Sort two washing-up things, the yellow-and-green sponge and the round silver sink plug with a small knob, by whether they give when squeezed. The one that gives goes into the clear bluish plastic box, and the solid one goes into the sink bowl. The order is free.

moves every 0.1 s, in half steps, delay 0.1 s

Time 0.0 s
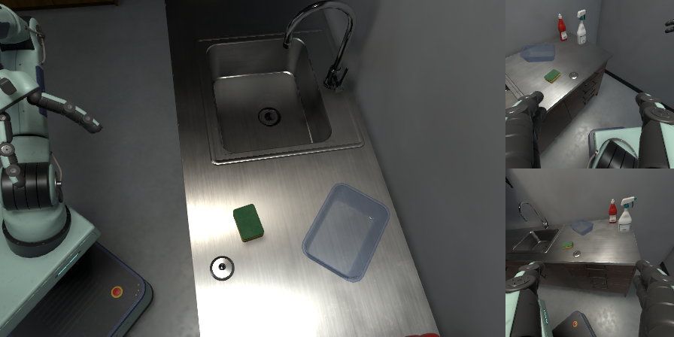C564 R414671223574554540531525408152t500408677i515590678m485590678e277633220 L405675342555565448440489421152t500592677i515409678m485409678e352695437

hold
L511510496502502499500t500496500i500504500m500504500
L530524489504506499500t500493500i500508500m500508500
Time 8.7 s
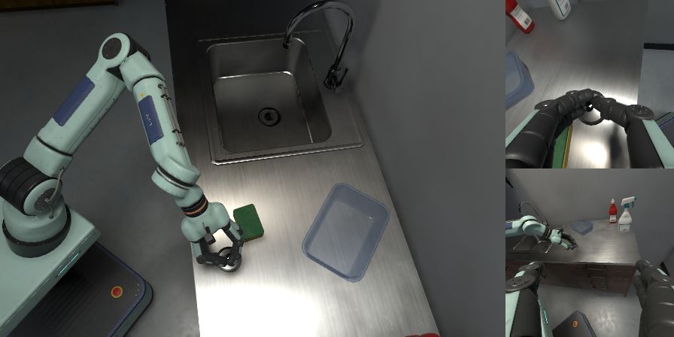C564 R414671223574554540531525408152t500408677i515590678m485590678e277633220 L495739306542581459416518450003t500514675i515498675m485480678e427684413

L514500607502468499500
L514502607502468499500
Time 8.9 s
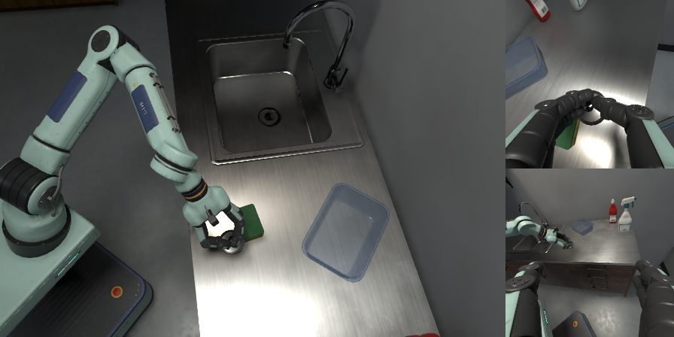C564 R414671223574554540531525408152t500408677i515590678m485590678e277633220 L497738318546581464422518441003t500514675i515498675m485480678e420683418

L512502607500470500500e437498534
L513502605499470498500e441504533
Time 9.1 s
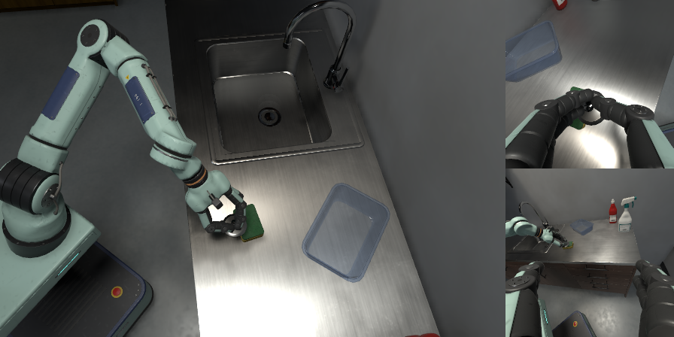C564 R414671223574554540531525408152t500408677i515590678m485590678e277633220 L498738329550581469429518432003t500514675i515498675m485480678e413682422

L514502607499470498500e445502525
L514502607502470499500e448498520
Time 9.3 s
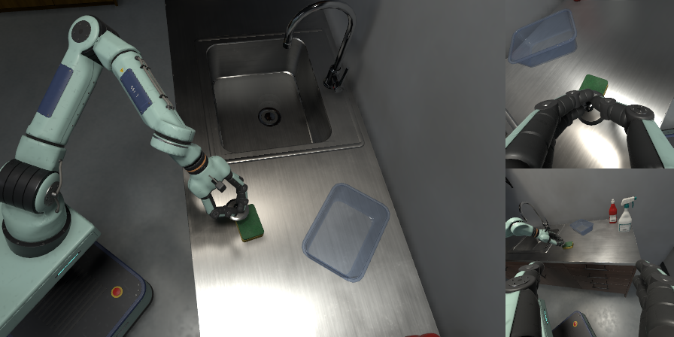C564 R414671223574554540531525408152t500408677i515590678m485590678e277633220 L500739340554580474437518425003t500514675i515498675m485480678e407683426

L514502607502468499500e452496515
L513502605502468499500e456496513
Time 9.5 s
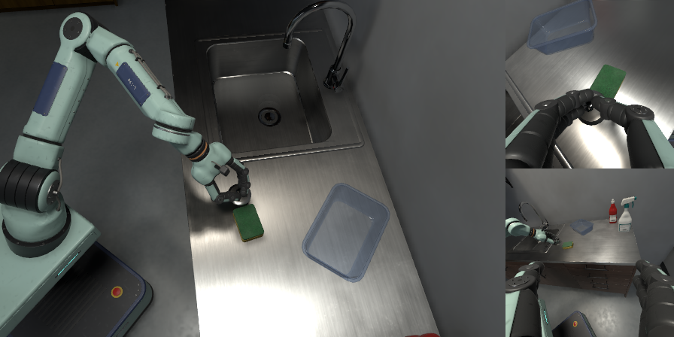C564 R414671223574554540531525408152t500408677i515590678m485590678e277633220 L501739352556580480445518418003t500514675i515498675m485480678e401683428

L513502605500470500500
L513502605500470500500
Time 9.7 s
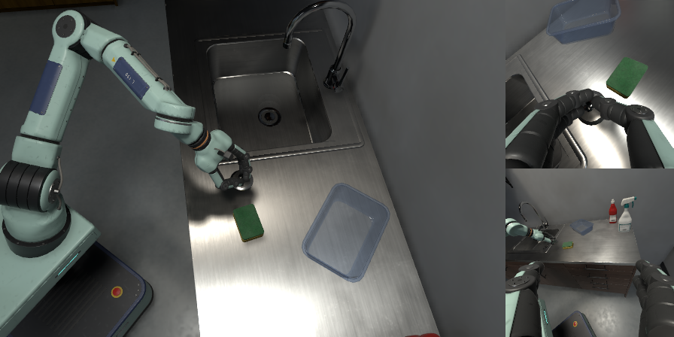C564 R414671223574554540531525408152t500408677i515590678m485590678e277633220 L503739363558580487455519413003t500514675i515498675m485480678e396683430

L514502607502468499500
L516502606502468499500e474496504
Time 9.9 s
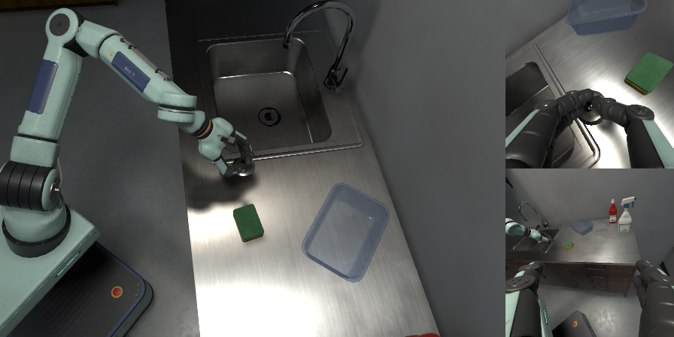C564 R414671223574554540531525408152t500408677i515590678m485590678e277633220 L504739375559580493465518408003t500514675i515498675m485480678e392683431

L515502604502470499500e478502505
L516502606502470499500e482500503
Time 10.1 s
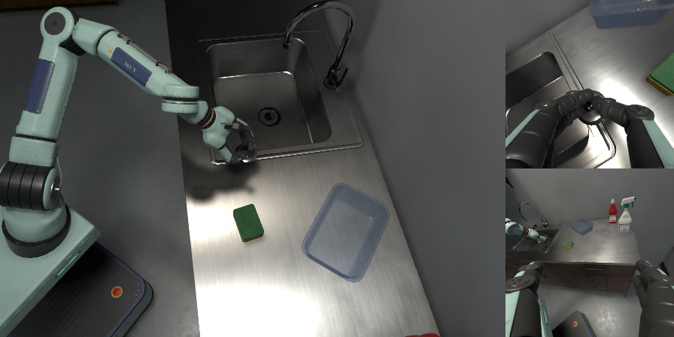C564 R414671223574554540531525408152t500408677i515590678m485590678e277633220 L506740386560580500475518405003t500514675i515498675m485480678e389682431

L514502607500468500500
L515506604499468498500
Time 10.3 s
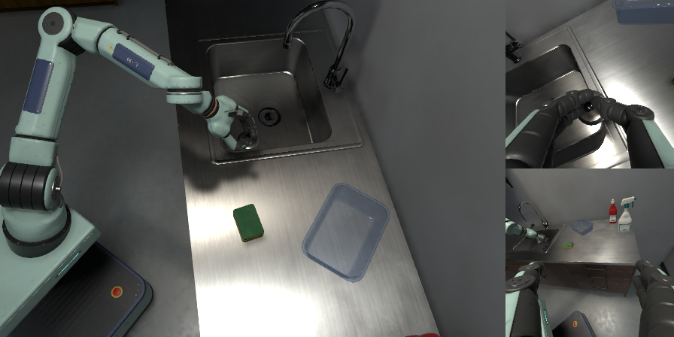C564 R414671223574554540531525408152t500408677i515590678m485590678e277634220 L507740397559580507486518403003t500514675i515498675m485480678e387683432

L521514602501470498500
L526530597502472499500e516514504
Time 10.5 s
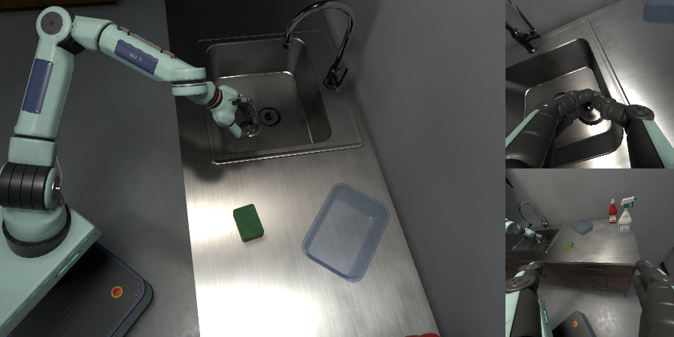C564 R414671223574554540531525408152t500408677i515590678m485590678e277633220 L509741408559580513497518402003t500514675i515498675m485480678e386682432

L531546589502476499500e527526506
L535564573502484499500e531542511
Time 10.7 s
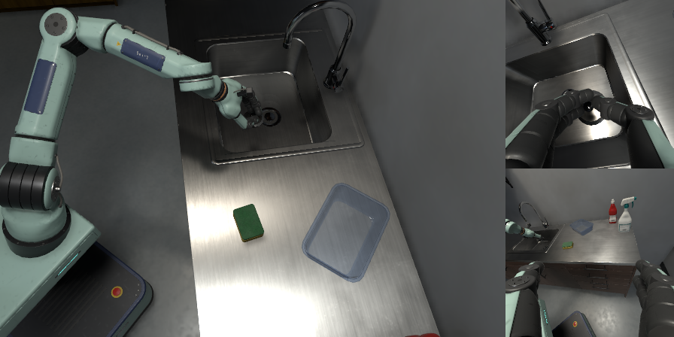C564 R414671223574554540531525408152t500408677i515590678m485590678e277633220 L512744419557580519507518402003t500514675i515498675m485480678e387684432

L539578559
L541590540
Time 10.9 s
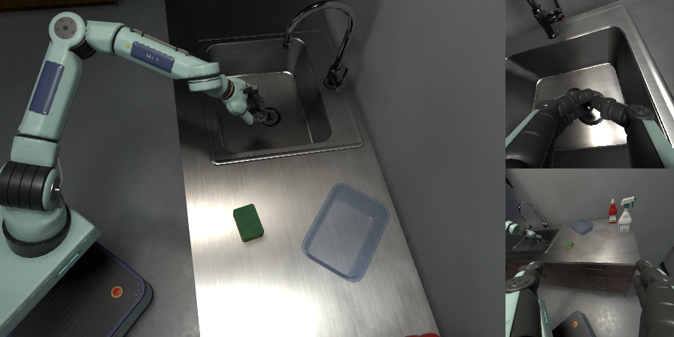C564 R414671223574554540531525408152t500408677i515590678m485590678e277633220 L516752426556580522511518402003t500514675i515498675m485480678e390688433

L544596526
L543598516
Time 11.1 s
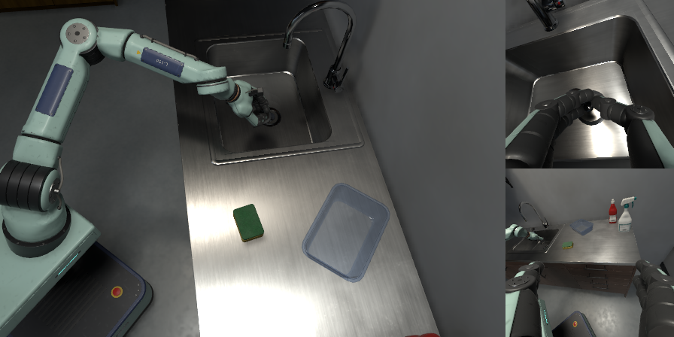C564 R414671223574554540531525408152t500408677i515590678m485590678e277633220 L520761431556580522511519402003t500514675i515498675m485480678e394694435

L541596512
L536590510
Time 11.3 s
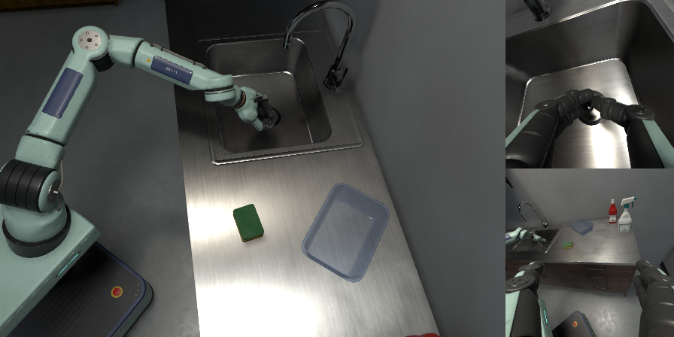C564 R414671223574554540531525408152t500408677i515590678m485590678e277633220 L525772433556580522511519402003t500514675i515498675m485480678e399701435

L531582507
L523572506
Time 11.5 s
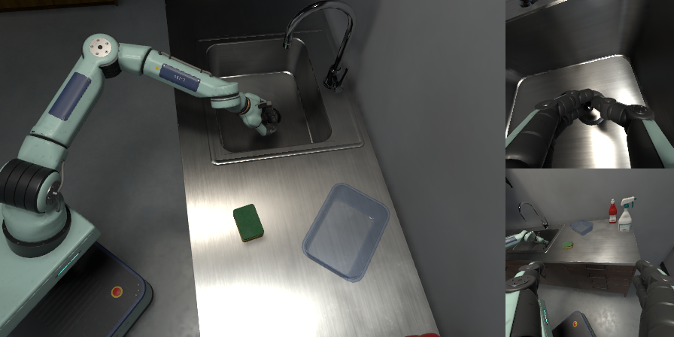C564 R414671223574554540531525408152t500408677i515590678m485590678e277633220 L528781434556580522512519402003t500514675i515498675m485480678e403708436

L518560503
L513546502
